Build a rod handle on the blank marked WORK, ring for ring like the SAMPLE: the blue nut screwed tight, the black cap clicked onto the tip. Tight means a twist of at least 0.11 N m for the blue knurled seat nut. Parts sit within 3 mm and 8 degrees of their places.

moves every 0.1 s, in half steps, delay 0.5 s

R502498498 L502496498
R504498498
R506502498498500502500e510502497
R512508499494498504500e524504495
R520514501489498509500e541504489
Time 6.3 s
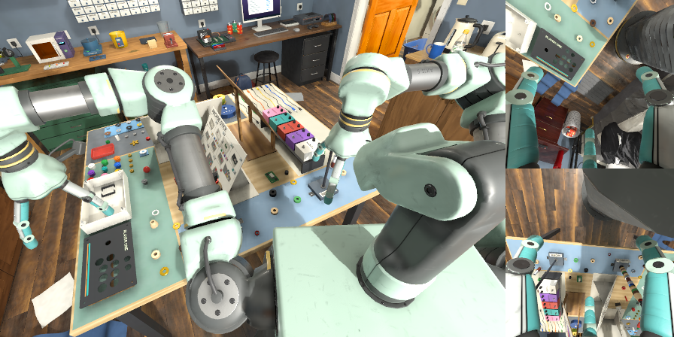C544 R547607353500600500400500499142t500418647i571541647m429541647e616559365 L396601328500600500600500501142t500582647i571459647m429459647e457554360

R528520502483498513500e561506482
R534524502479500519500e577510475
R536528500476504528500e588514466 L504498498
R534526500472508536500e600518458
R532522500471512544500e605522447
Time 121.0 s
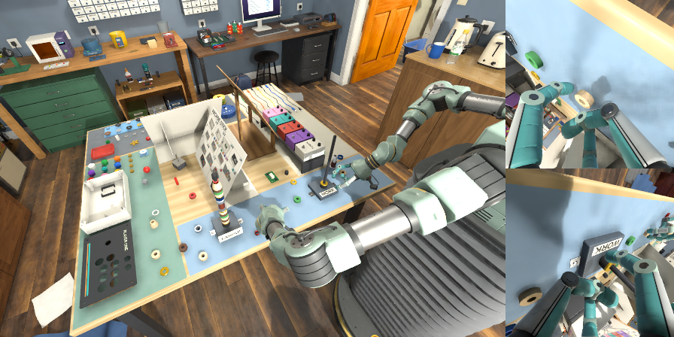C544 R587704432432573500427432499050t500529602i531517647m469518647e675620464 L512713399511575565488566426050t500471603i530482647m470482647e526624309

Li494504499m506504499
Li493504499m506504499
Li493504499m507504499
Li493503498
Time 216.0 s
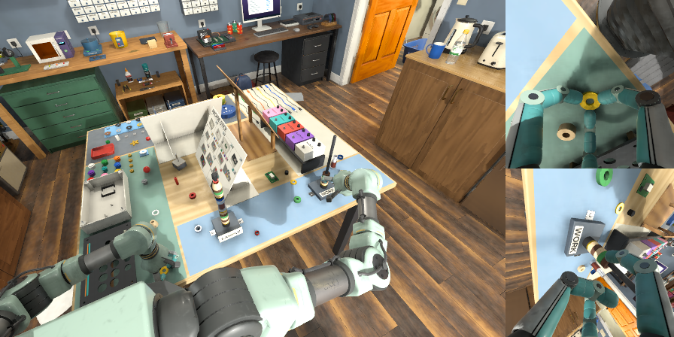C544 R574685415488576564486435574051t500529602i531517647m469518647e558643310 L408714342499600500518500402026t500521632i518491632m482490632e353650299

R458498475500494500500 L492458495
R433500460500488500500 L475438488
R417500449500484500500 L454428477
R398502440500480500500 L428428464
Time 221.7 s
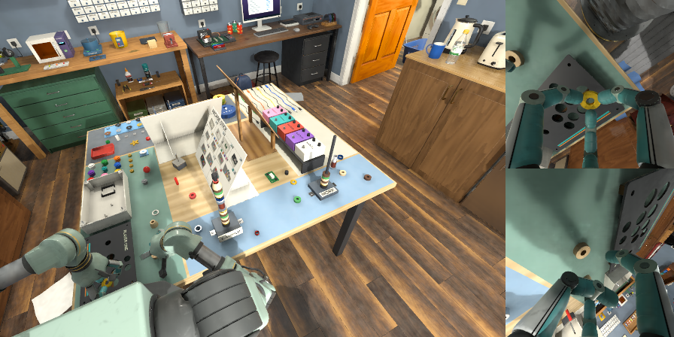C544 R400702355438575522429434525051t500529602i531517647m469518647e494683310 L372694325500600500518500402025t500522633i518491632m482492632e318635280

R502506498
hold
hold
hold
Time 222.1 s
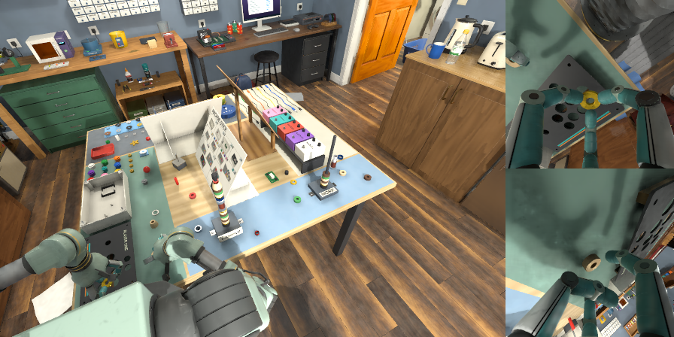C544 R400711355439576521428435525051t500529602i531517647m469518647e495684307 L372694325500600500518500402025t500522633i518491632m482492632e318635280

Ri495497500m505497500
Ri496498501m504498501
Ri496498501m504498501
Ri496498501m504498501
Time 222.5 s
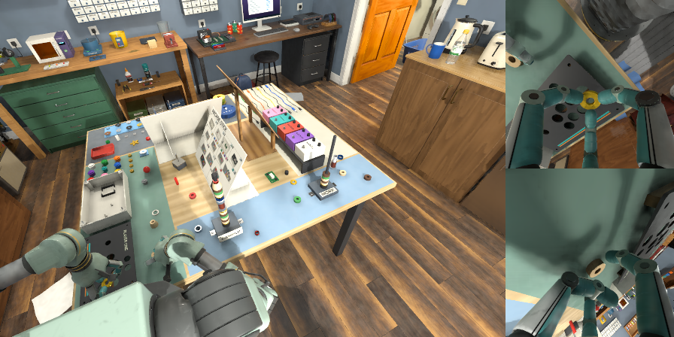C544 R400713355439576522428435525051t500529602i531517647m469518647e495684307 L372694325500600500518500402025t500522633i518491632m482492632e318635280

Ri495497500m505497500
Ri494497499m505497500
Ri494497499m506497499
Ri494497499m506497499
Ri494497499m506497499
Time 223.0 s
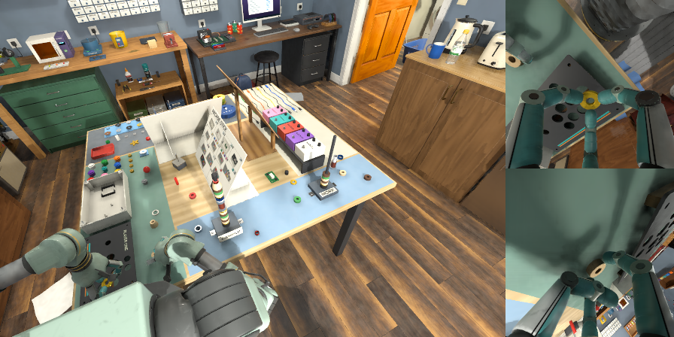C544 R400713355439576522428435525044t500529602i526515648m474515648e495684307 L372694325500600500518500402025t500522633i518491632m482492632e318635280

Ri493497499
Ri492498498m507497499
Ri491498497m508498498
Ri490498496m510498497 Lt500495497i493504496m506502497
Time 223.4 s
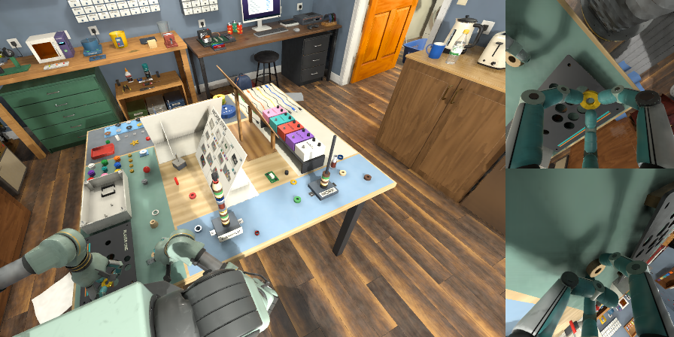C544 R400712355438576522428435525036t500529602i521511648m478512648e495684307 L372694325500600500518500402025t500522633i518491632m482492632e318635280

R502496500i489499496
R502478500
R504456504500502500500
R511432511500506500500e493494522
R521416521500512500500e494490528
R536402534500518500500e496486538
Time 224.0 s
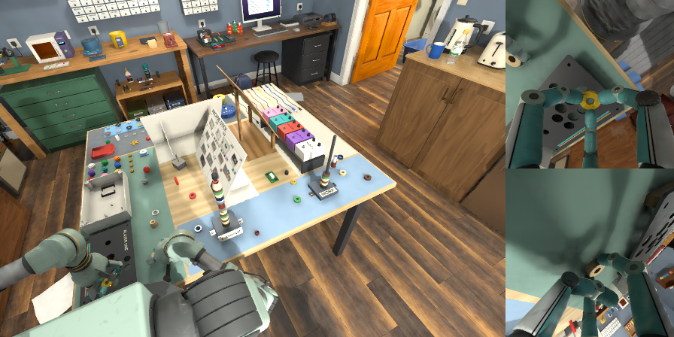C544 R400712355438576522428435525035t500529602i520511648m478512648e495684307 L372694325500600500518500402025t500522633i518491632m482492632e318635280

R545392545500522500500
R553388553500526500500
R553386555500528500500
R555386555500528500500
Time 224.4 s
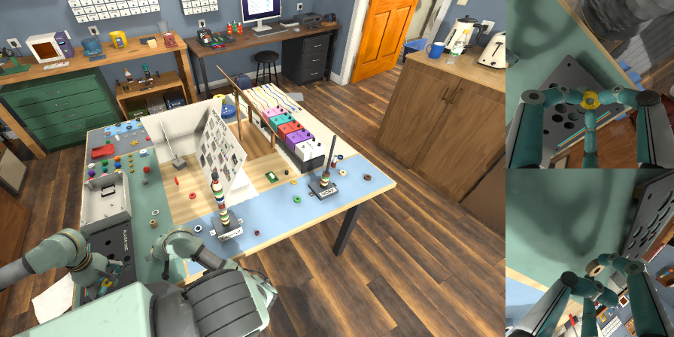C544 R402703357439576523429435527035t500529602i520511648m478511648e494683310 L372694325500600500518500402025t500521633i518491632m482491632e318635280

R555384555500528500500e503450580
R555386555500528500500
R555386555500528500500
R555386555500528500500
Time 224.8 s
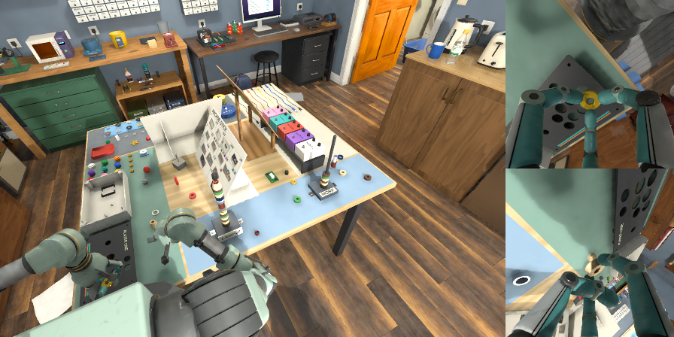C544 R409687364443576531433435536035t500529602i520511648m478511648e495681317 L372694325500600500518500402025t500521633i518491632m482491632e318635280

R555384555500528500500e526406593
R553384555500528500500e527396586
R553386555500528500500e531392578
R555386555500528500500e534384570
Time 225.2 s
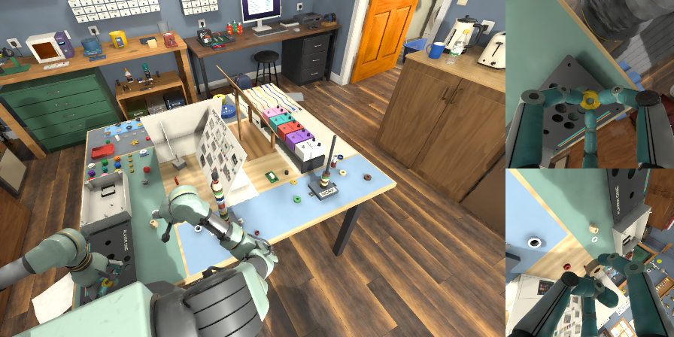C544 R418668375448576540440435547035t500529602i520511648m478511648e496672330 L372694325500600500518500402025t500521633i518491632m482491632e318635280

R557386555500528500500e536384560
R565392554500528500500e541390546
R577400553500526500500e546400531
R593418550500524500500e555428511
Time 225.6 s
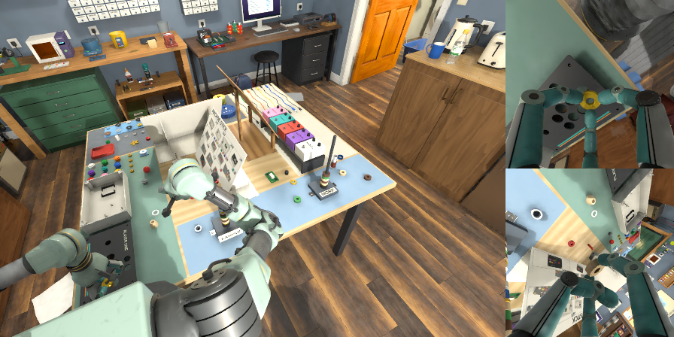C544 R428649385456576548449435556035t500529602i520511648m478511648e501657346 L372694325500600500518500402025t500521633i518491632m482491632e318635280

R607434547500522500500e560450496
R619456543502518500500e567476480
R626476536502516500500e568496470
R630494530502512500500e568516460
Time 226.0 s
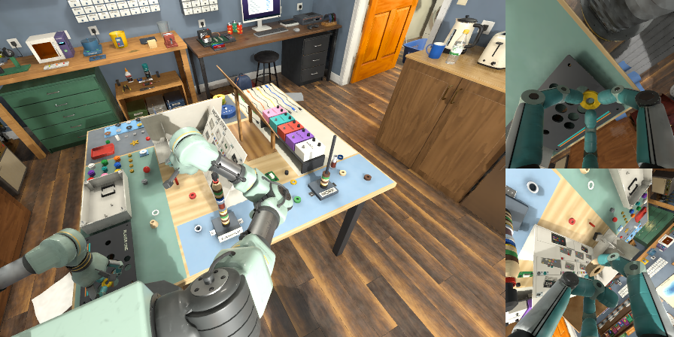C544 R439630395464576555459435564035t500529602i520511648m478511648e508636357 L372694325499600500518500402025t500521633i518491632m482491632e318635280

R632502528500510500500e563524456 Li493504495m506501497
R632508528500508498500e557526454
R632508528500510498500e551526455
R632508526500510498500e540526459
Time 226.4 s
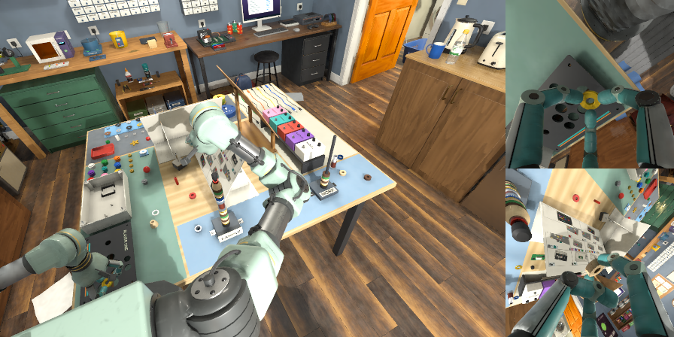C544 R457620404471576559467435568035t500529602i520511648m478511648e519625357 L372694325500600500518500402025t500521633i518491632m482491632e318635280

R632508526500510500500e530526464
R632510526500510500500e520526471
R632510526502510498500e513524477
R632510526502510498500e507518484
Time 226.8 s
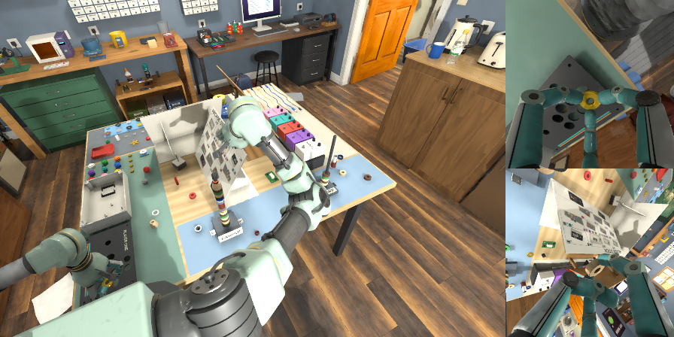C544 R483621410475576561472435570035t500529602i520511648m478511648e534629347 L372694325499600500518500402025t500521632i518491632m482491632e318635280

R632508526500510498500e502512492
R634508526500510498500e498506498
R632508524500510498500e494500506
R632508524500508500500e493492510
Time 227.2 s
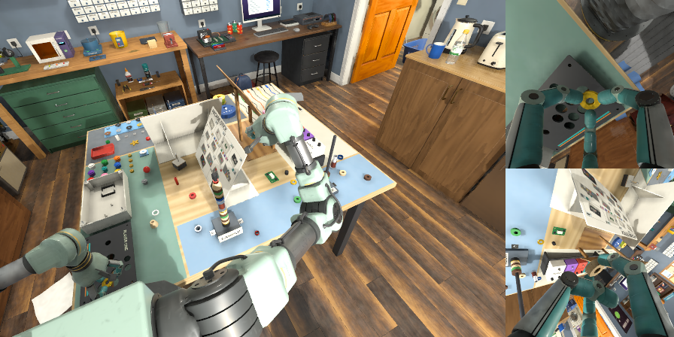C544 R506623415478576562476434572035t500529602i520511648m478511648e539634341 L372694325499600500518500402025t500521632i518491632m482491632e318635280

R630508526500508500500e495482514
R630508526502510498500e497472518
R626508526502510498500e505462516
R616506523502510498500e509456513
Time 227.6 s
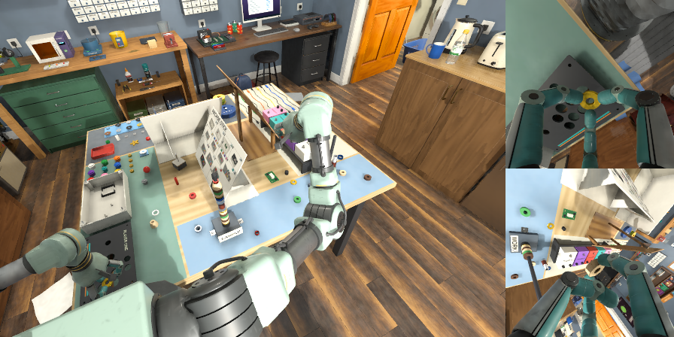C544 R527625420482576563479435573035t500529602i520511648m478511648e540635339 L372694325499600500518500402025t500521632i518491632m482491632e318635280

R601504518502508498500
R577502513
R555502509502506498500
R532502504
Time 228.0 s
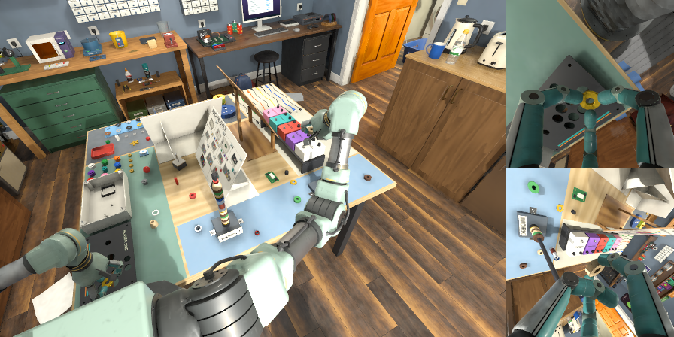C544 R553627425485576564483435574035t500529602i520511648m478511648e541631341 L372694325499600500518500402025t500521632i518491632m482491632e318635280

R518502501
R508500500
R504502498
hold
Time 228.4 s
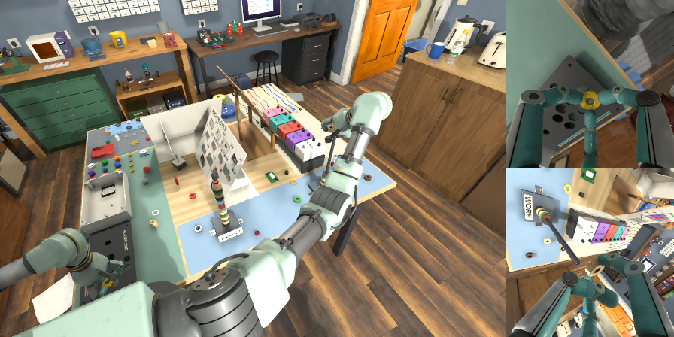C544 R567629428487576564485435574035t500529602i520511648m478511648e543625342 L372694325499600500518500402025t500521632i518491632m482491632e318635280

R500502496
R498502496
R498504496
R498502496
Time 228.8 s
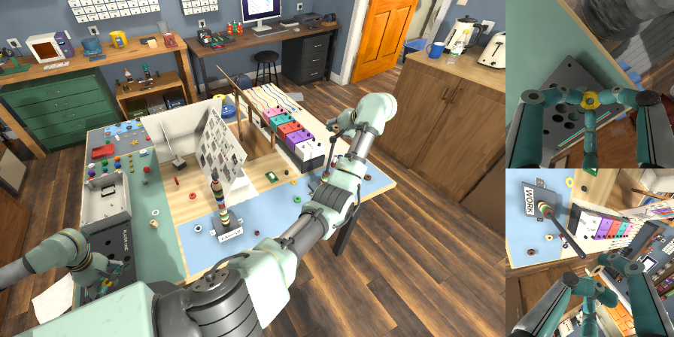C544 R570630430488575565486434574035t500529602i520511648m478511648e544623342 L372694325499600500518500402025t500521632i518491632m482491632e318635280

R498502496
hold
Li492504495m505502498
hold
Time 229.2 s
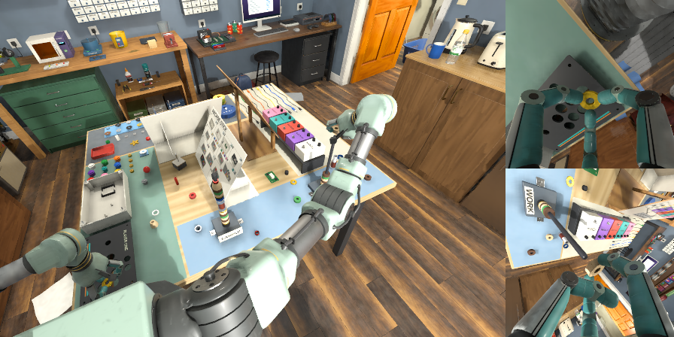C544 R571631430488575565486434574035t500529602i520511648m478511648e544623342 L372694325499600500518500402025t500521632i518491632m482491632e318635280

hold
hold
hold
R496494494
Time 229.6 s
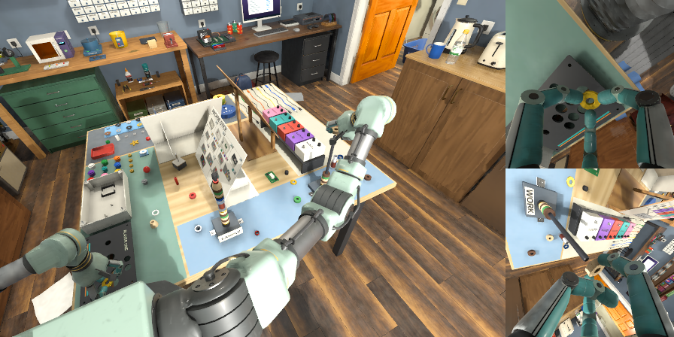C544 R571632430488575565486434574035t500529602i520511648m478511648e544624342 L372694325499600500518500402025t500521632i518491632m482491632e318635280

R496494492
hold
hold
hold
hold
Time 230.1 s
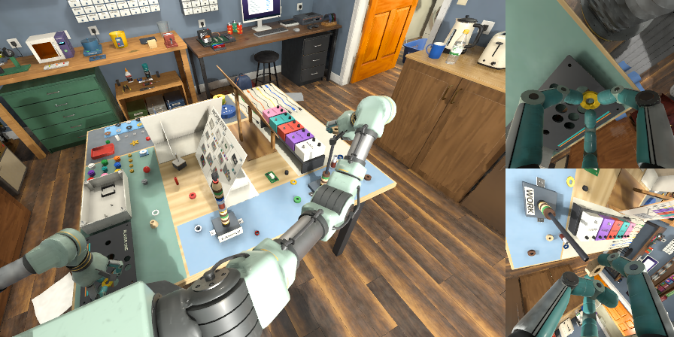C544 R571632430488575565486434574035t500529602i520511648m478511648e544624342 L372694325499600500518500402025t500521632i518491632m482491632e318635280

R500506492498500500500
R501516488
R501524488498502502500
R500526492
R498530496
R498538496
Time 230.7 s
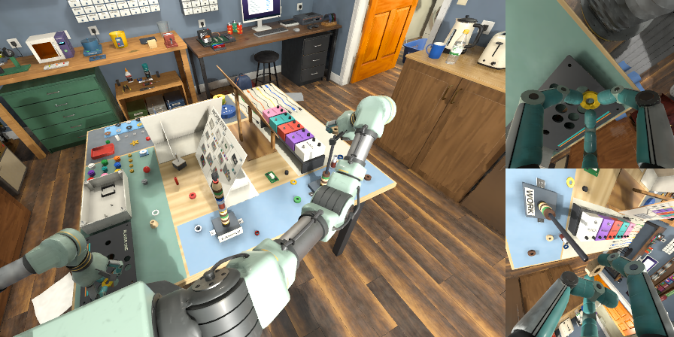C544 R570632429488575565486434574035t500529602i520511648m478511648e544624341 L372694325499600500518500402025t500521632i518491632m482491632e318635280

R498554496
R500570496
R498590496
R498604496
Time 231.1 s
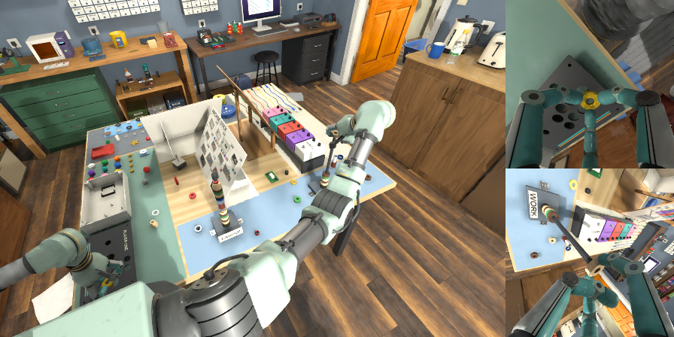C544 R571635428488576564487435575035t500529602i520511648m478511648e544627340 L372694325499600500518500402025t500521632i518491632m482491632e318635280

R498612494
R500616494e477552485 Lt500496498m506502496
R498610494
R498602496
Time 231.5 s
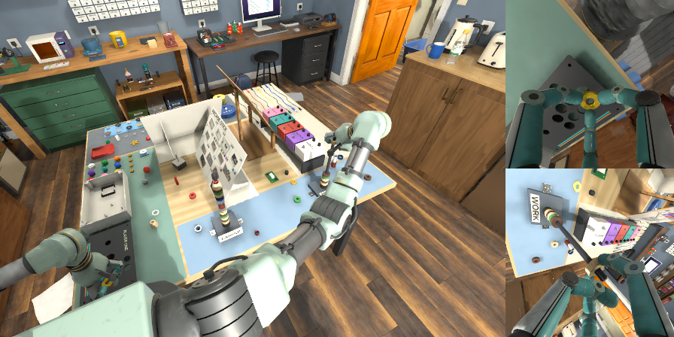C544 R571646428488576564487435575035t500529602i520511648m478511648e542634338 L372694325499600500518500402025t500521632i518491632m482491632e318635280

R498584496500500498500
R498568496
R500548496
R500534496
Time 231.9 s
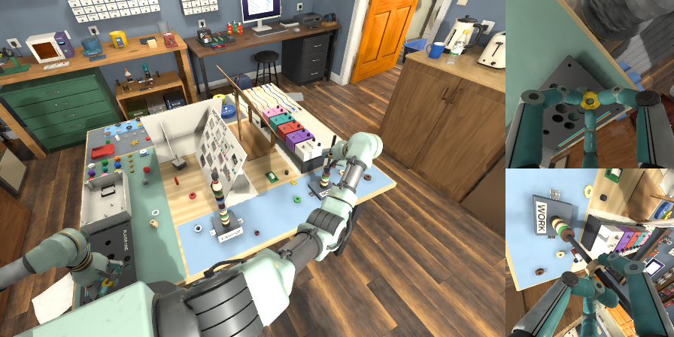C544 R571666428488576564487435575035t500529602i520511648m478511648e539644335 L372694325499600500518500402025t500521632i518491632m482491632e318635280

hold
R498504496
hold
hold
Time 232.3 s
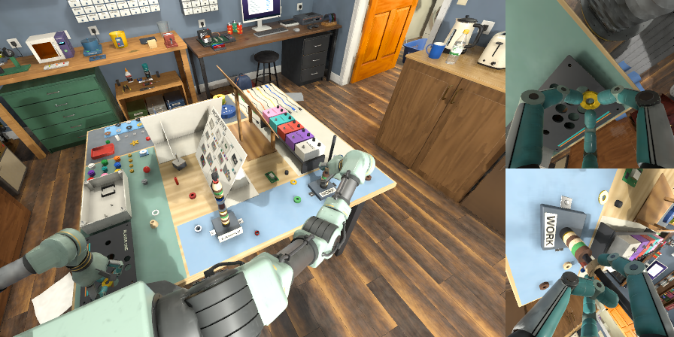C544 R570681428488576564487435575035t500529602i520511648m478511648e538648333 L372694325499600500518500402025t500521632i518491632m482491632e318635280

hold
Ri505503500m495503500
Ri504502499m496502499
Ri504502499m496502499
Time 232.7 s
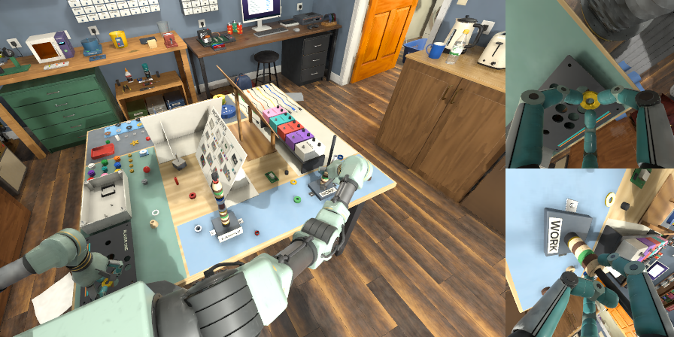C544 R571685428488576564486435575035t500529602i520511648m478512648e537648333 L372694325499600500518500402025t500521632i518491632m482491632e318635280

Ri505503499m495503499
Ri505503500m495503500
Ri506504500m496503499
hold
hold
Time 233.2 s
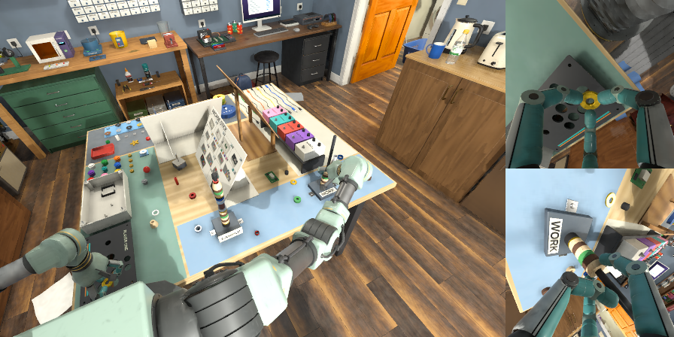C544 R570685428488576564486435575040t500529602i523513647m475513648e537648333 L372694325499600500518500402025t500521632i518491632m482491632e318635280

hold
Rm500501500
hold
hold
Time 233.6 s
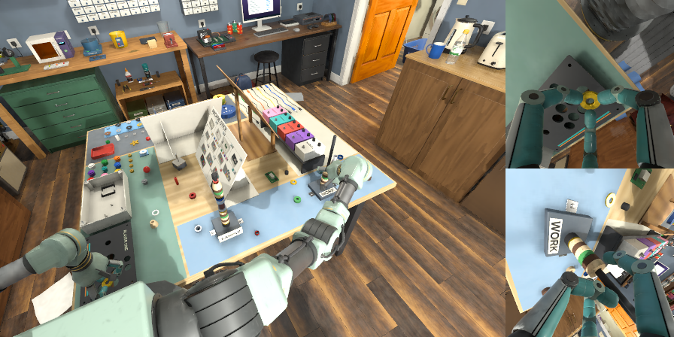C544 R570685428488576564486435575047t500529602i528516647m470516647e537648333 L372694325499600500518500402025t500521632i518491632m482491632e318635280

hold
R503492478 L500480502500502500500
R505490458 L498460506500504500500
R510486435 L499434512500506500500
R517484419 L501414514500508500500
R526484406 L501396518500510500500e496426532
R532488400 L501384522500510500500e498416534
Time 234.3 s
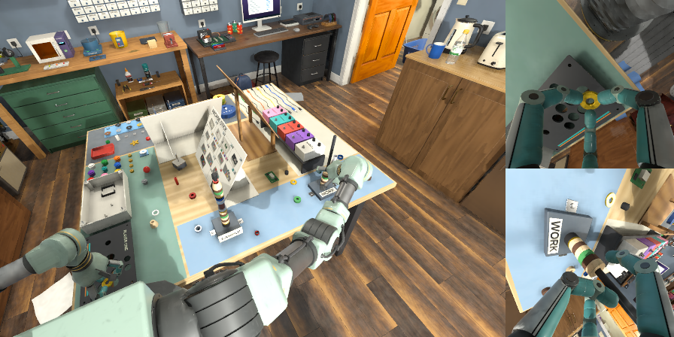C544 R571685428488576564486435575050t500529602i531518647m470518646e537648333 L372694325499600500518500402025t500521632i518491632m482491632e318635280

R536492404e514528441 L499376524500512500500e500410532
R535496412 L499374524500512500500e502402530
R530496430 L499372524500512500500e506404526
R525496446 L499372524500512500500
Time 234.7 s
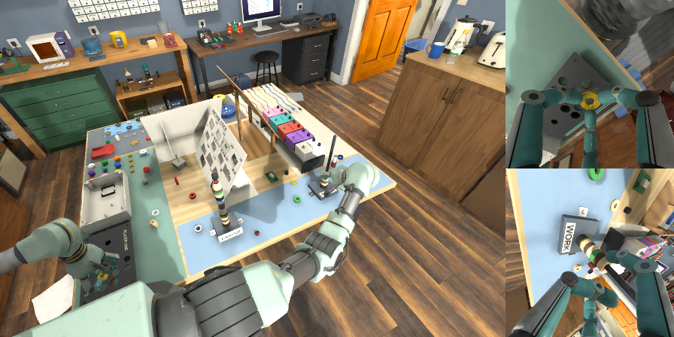C544 R573683415488576564486435575050t500529602i531518647m470518646e540656322 L372681328499600500514500401025t500521632i518491632m482491632e317624285

R514496467 L499372524500512500500
L499374524498512500500
L499374522498512500500e521408515
L499378522500512500500
